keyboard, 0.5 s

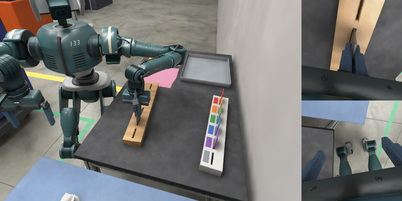R -403 453 454, 0 100 0, -100 0 -8, 110. L -61 571 625, 1 100 0, -98 1 19, 3. Base. Camera 654, 0 62 78, 100 0 0

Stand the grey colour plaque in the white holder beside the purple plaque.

L> r81 x3
